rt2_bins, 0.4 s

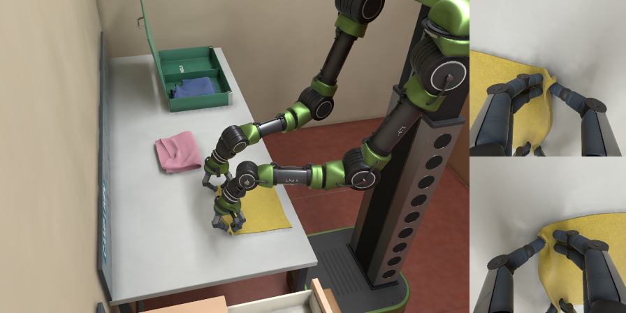R 587 -102 816, -5 0 -100, -100 6 5, 12, tips 0 -13 140, 12 16 144, -12 16 143. L 593 93 815, -5 0 -100, 100 7 -5, 8, tips 0 11 139, 12 -15 143, -12 -15 143. Base. Camera 814 1032 1953, -19 -74 -65, -97 24 1

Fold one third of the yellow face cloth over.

0 126 128 127 128 128 128 255 128 123 134 128 130 131 128 130 131 126 128 127 128 128 128 252 128 134 133 128 125 131 128 125 131 128 128 128
